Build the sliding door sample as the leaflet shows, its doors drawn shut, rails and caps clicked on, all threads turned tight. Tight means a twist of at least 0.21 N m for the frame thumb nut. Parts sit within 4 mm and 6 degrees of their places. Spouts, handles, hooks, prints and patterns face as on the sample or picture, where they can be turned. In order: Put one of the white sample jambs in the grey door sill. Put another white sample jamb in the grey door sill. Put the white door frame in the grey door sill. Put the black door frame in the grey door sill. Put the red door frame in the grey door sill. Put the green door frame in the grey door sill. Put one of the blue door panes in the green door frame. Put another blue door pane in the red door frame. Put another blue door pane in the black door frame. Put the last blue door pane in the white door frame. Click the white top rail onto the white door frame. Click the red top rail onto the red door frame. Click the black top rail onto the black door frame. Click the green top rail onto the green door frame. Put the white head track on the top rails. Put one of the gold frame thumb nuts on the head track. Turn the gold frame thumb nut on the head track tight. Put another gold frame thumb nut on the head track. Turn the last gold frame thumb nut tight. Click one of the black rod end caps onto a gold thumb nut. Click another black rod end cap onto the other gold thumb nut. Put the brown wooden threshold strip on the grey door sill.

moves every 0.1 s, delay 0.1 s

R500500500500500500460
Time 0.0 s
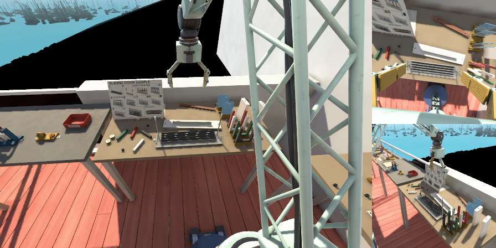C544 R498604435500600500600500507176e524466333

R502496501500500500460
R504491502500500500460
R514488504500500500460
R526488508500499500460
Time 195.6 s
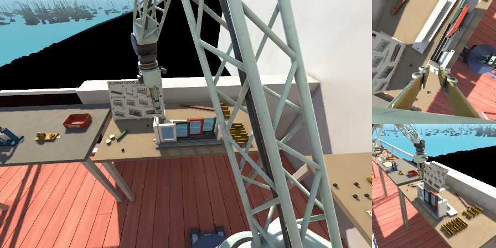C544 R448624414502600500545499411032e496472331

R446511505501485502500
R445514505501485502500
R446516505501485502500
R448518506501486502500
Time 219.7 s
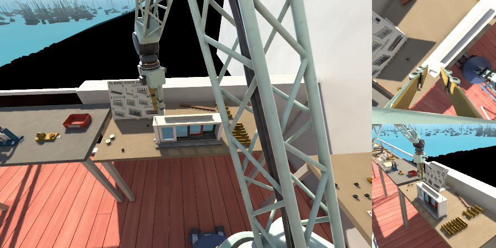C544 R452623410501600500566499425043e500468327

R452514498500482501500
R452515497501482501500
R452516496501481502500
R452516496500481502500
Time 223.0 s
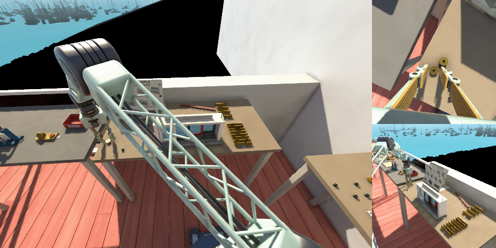C544 R359685404500600500590500543043e434535340

hold
R500500500
R500500499500500500460
R500500500500500500460
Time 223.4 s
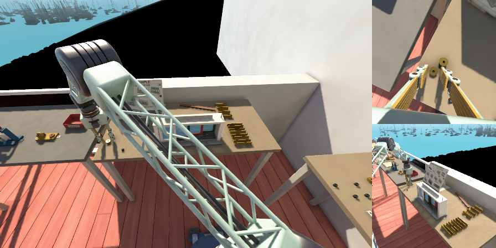C544 R359686404500600500590500543043e433536340

R500500500500500500460
R500500500500500500461
hold
hold
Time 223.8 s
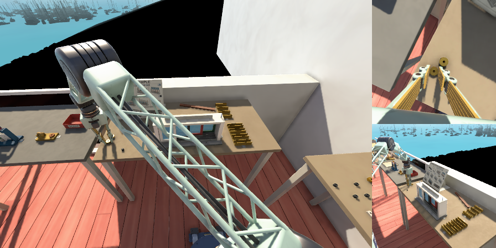C544 R359686404500600500590500543029e433536340

hold
hold
R500493500
R502484500500499500500
R507472500500497500500
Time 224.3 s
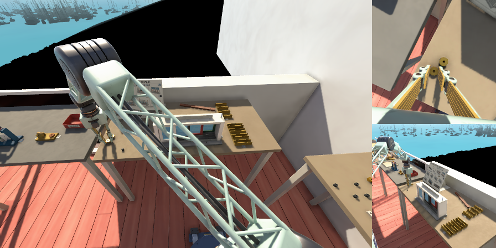C544 R360684404500600500590500543028e434535340

R514464501500494500500
R524460501499489499500
R531459501499486499500
R536461502499484499500
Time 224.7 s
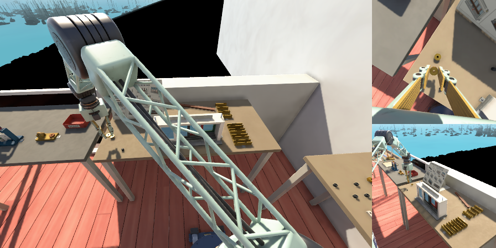C544 R367669404499600501584500555028e440522338

R540464502499482498500
R541468502498481498500
R540471502498482498500
R540472502499482498500
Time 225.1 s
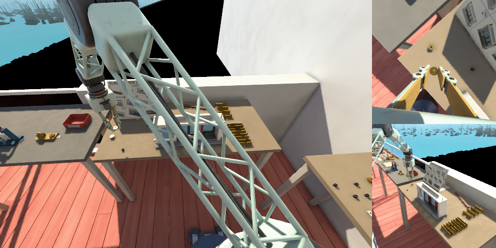C544 R384653405498600501566500575028e453504335

R540474502499481498500
R540475503499481498500
R540476503499482498500
R541477502499482498500
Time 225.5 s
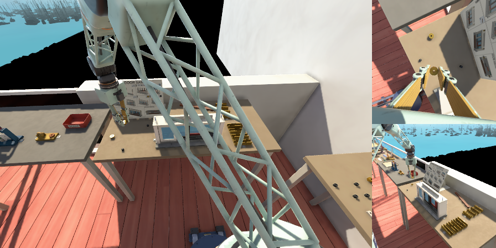C544 R402642406499600500542500591028e466491333

R541477502500481498500
R540478503500481498500
R540479502499482498500
R540480502499482498500
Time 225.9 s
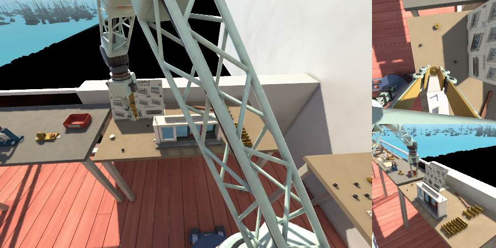C544 R420632407499600501514499599028e478480330

R540482502499482498500
R539485503499482498500
R536490503499483498500
R526499502500488499500
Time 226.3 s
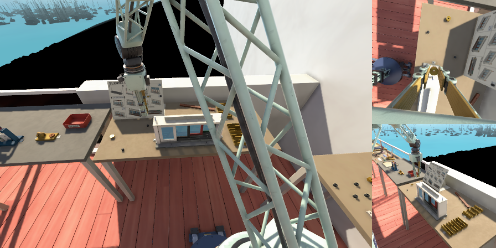C544 R437624408499600500487500599028e490473328

R515509501500493499500
R506511501
R502507500
R500503500500500499500
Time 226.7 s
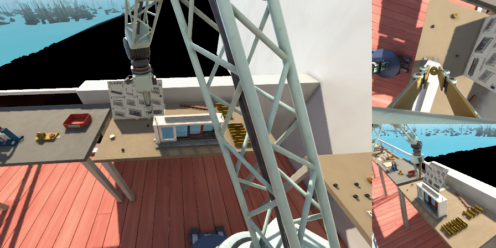C544 R443627409500600500477500597028e493472328

hold
hold
hold
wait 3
R505502501
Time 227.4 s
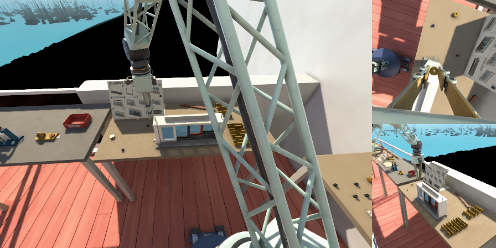C544 R443627409500600500477500597028e493472329

R510504502
R511505503
R509504502
R505505501
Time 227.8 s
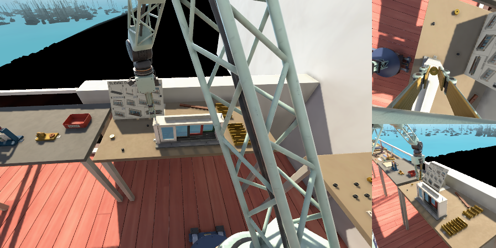C544 R446629410500600500477500597028e494472330

R502507500
R500509500
R499509500
R500510500
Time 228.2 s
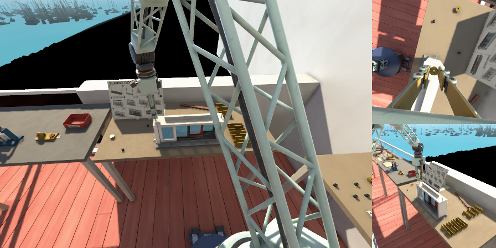C544 R447632410500600500477500597028e494473331

R500512500
R500511500
R500509500
hold
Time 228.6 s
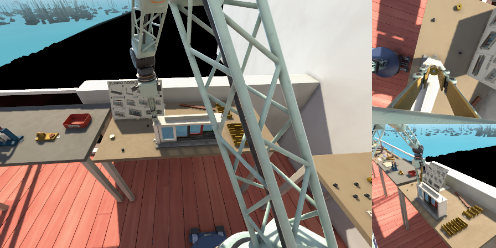C544 R447637410500600500477500597028e493475333

R500501500
hold
hold
R500501500501517500500
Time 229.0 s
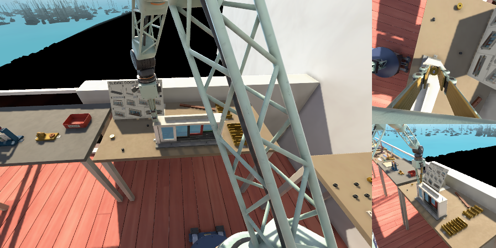C544 R447638410500600500477500597028e492476334

R500501500500534500500
R500501500500539500500
R500501500500539500500
R500501500500539500500
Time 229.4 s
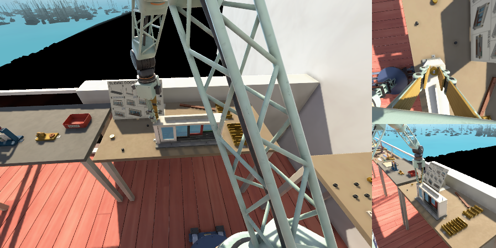C544 R447638410500600500526500597028e492476334

R500501500500540500500
R500501500501540500500
R500501500501539500500
R500501500500539500500
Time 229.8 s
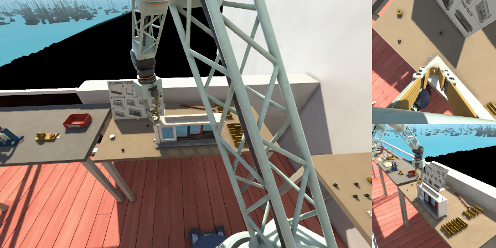C544 R447638410500600500577500564028e492476334

R500501500500539500500
R500501499500539500500
R500501499500539500500
R499501499500539500500
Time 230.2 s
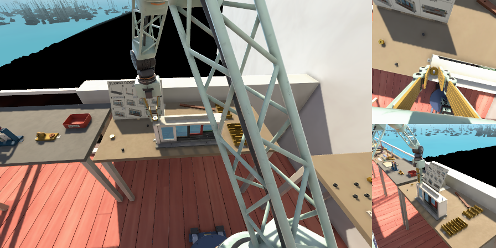C544 R447638410500600500600500509028e492476334

R499501499500539500500
R499501500500539501500
R499501500500540501500
R499500500500540501500
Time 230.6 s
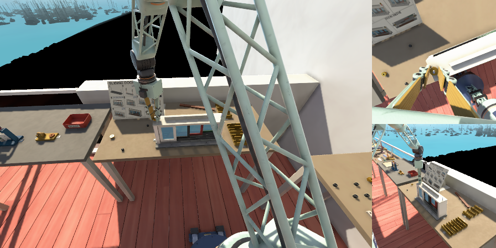C544 R447638410501600500587500450028e492476334

R499500500500539501500
R499500500500539501500
R499500500500539500500
R498500500500539500500
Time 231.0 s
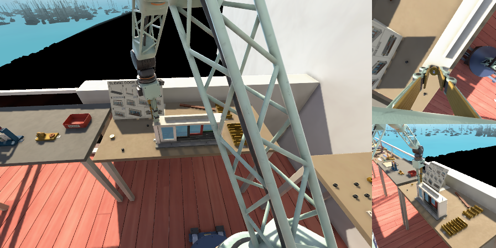C544 R448638410501600500542500409028e493476334

R498500500501540501500
R499500500501540501500
R499500500500539501500
R498500500500539500500
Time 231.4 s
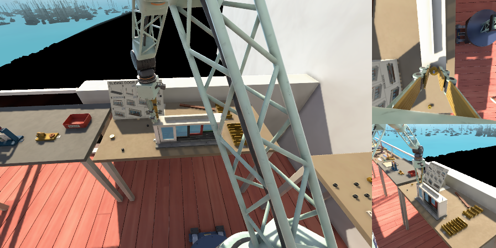C544 R448638410500600500482500402028e493476334

R498500500501539500500
R498500500501539501500
R499500501500530501500
R499500501500514500500
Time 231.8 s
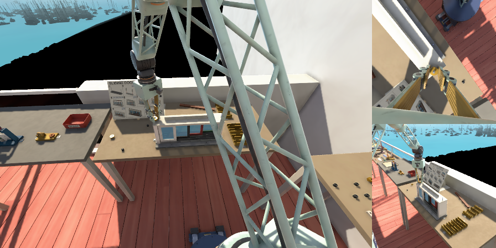C544 R447638410500600500430500429028e492476334

hold
hold
R499500501500499501510
hold
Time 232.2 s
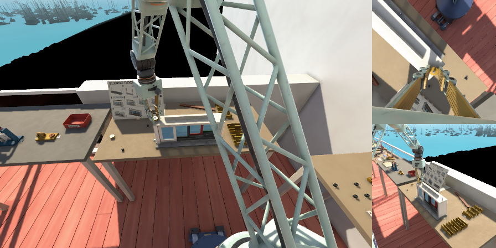C544 R448638410501600500425500434028e492476334

hold
R499500500
R500500500500497500500
R500500500500483500500
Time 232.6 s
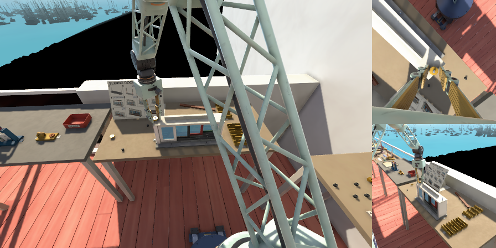C544 R447638410500600500426500433039e492476334

R500500500500468500500
R500500500500462500500
R500500500500461500500
R500500500500461500500
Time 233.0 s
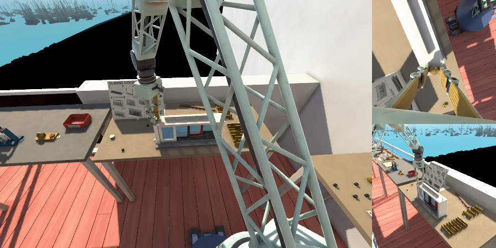C544 R447639410500600500465500406038e492476334

R500500500500462500500
R500500500500462500500
R500500500500461500500
R500500500500461500500
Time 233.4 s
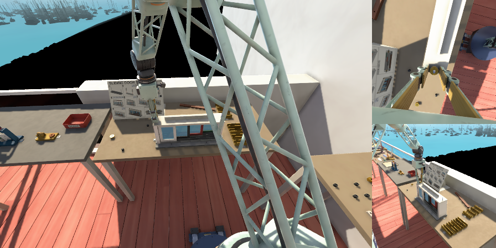C544 R447638410500600500524500403038e492476334

R500500500500461500500
R500500500500462500500
R500500500500462500500
R500500500500461500500
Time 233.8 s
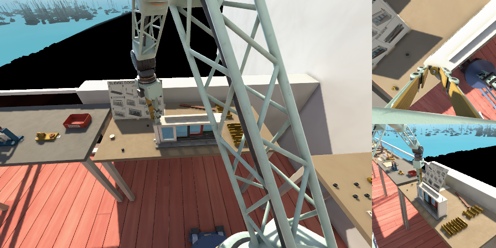C544 R447638410500600500575500434038e492476334

R500500500500461500500
R500500500500462500500
R500500500500461499500
R500500500500461499500
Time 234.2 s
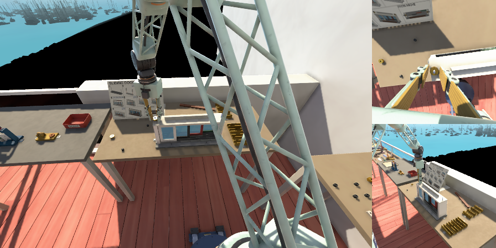C544 R447639410500600500599500488039e493476334

R500500500500462500500
R500500500500462500500
R500500500500461500500
R500500500500461500500
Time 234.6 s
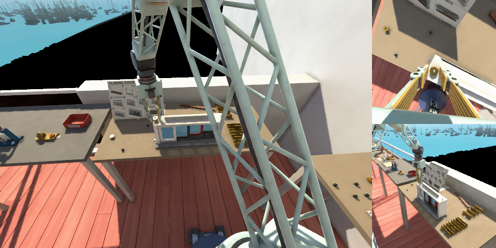C544 R447638410500600500588500547039e492476334

R500500500500461500500
R500500500500461500500
R500500500500462500500
R500500500500462499500
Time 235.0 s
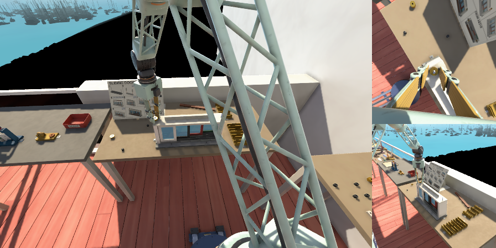C544 R447639410500600500546500589039e493476334

R500500500500461499500
R500500500500461500500
R500500500500461500500
R500500500500462500500
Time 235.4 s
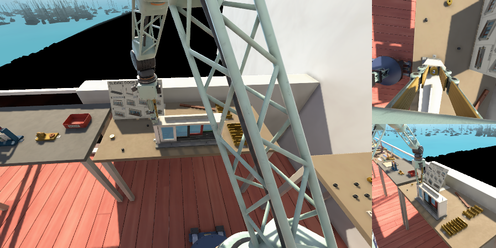C544 R447638410500600500487500599038e492476334

R500500500500462500500
R500500500500461500500
R500500500500461500500
R500500500500462500500
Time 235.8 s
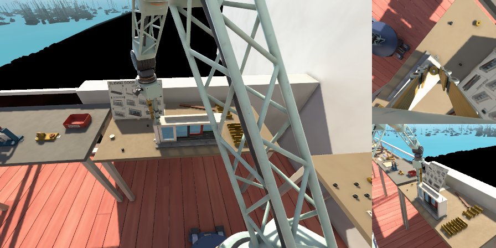C544 R447638410500600500433500574039e493476334

R500500500500462500500
R500500500500461500500
R500500500500461500500
R500500500500461500500
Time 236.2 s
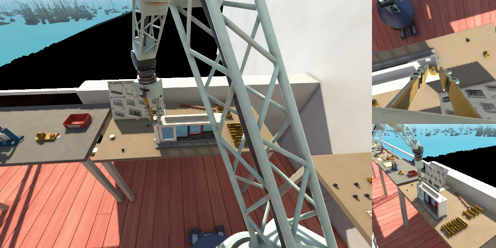C544 R447639410500600500403500523039e493476334

R500500500500462499500
R500500500500465499500
R500500500500478500500
R500500500
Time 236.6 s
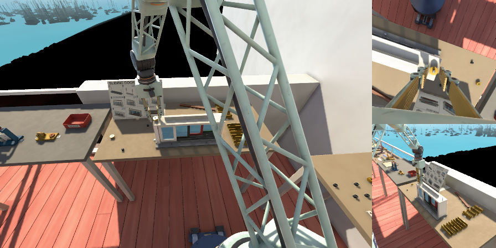C544 R447638410500600500405501469038e492476334

hold
R500500500500500500461
hold
R500500500
hold
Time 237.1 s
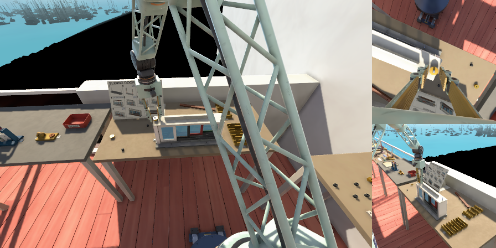C544 R447638410500600500406500466038e492476334

hold
hold
R500500500500503500500
R500500500500517500500
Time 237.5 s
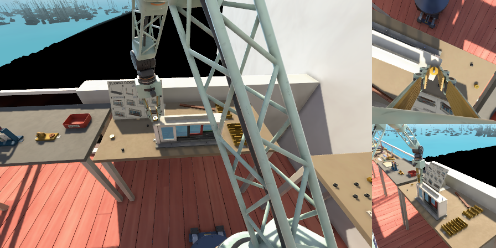C544 R447638410500600500406500467026e492476334

R499500500500532500500
R499500500500538500500
R499500500500538501500
R499500500500539501500
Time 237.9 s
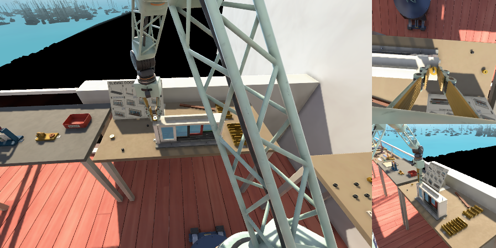C544 R447638410501600500400501507026e492476334

R499500500500539500500
R499500500500539501500
R499500500500539501500
R499500500500539500500
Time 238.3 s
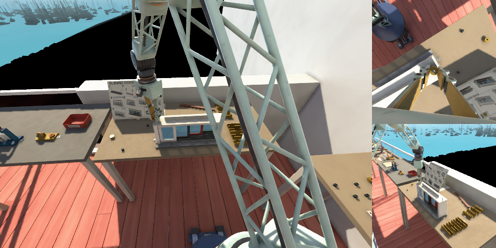C544 R448639410500600500422500562026e492476334

R499500500501539500500
R499500500501539500500
R499500500500538500500
R499500500500538501500
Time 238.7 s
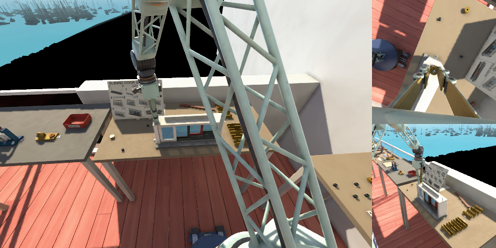C544 R448639410501600500471500596026e492476334

R499500500501539500500
R499500500501539500500
R499500500501539501500
R499500500501539501500
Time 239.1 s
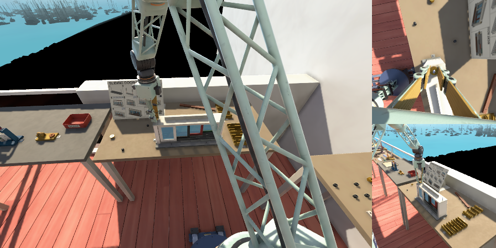C544 R448639410501600500530500595026e492476334

R499500500500539500500
R499500501500539500500
R499500501501539500500
R499500501501538500500
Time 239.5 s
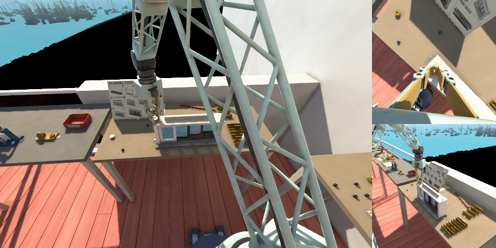C544 R448639410500600500579500561026e492476334

R499500501501538500500
R499500501501539500500
R499500501501539500500
R499500501501539500500
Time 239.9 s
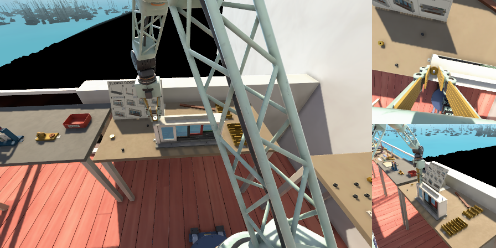C544 R447639410500600500600500505026e492476334

R499500501501539500500
R499500501501539500500
R499500501500539500500
R499500501500539500500
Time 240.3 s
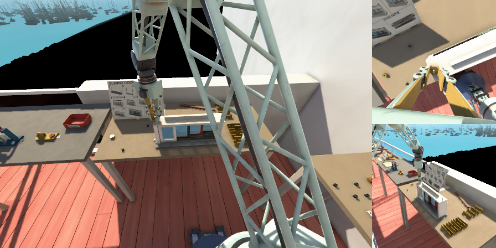C544 R447639410500600500585500447026e492476334

R500500501501538500500
R500500500501538500500
R500500500500539500500
R500500500500539500500
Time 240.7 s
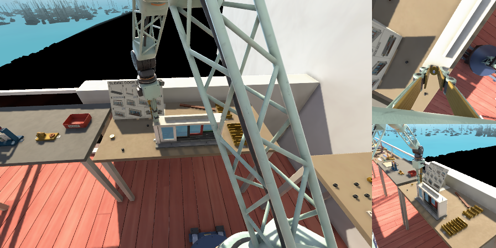C544 R447639410500600500541500409026e493476334

R500500500500539500500
R500500500500539500500
R500500500500539500500
R500500500500539500500
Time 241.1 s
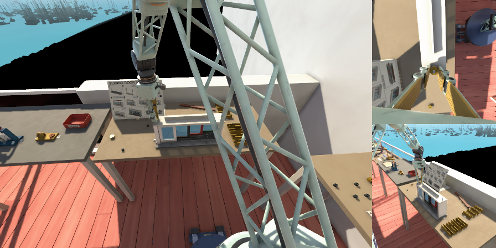C544 R447639410500600500481500402026e493476334

R500500500500539500500
R500500500500536500500
R500500500500522500500
hold
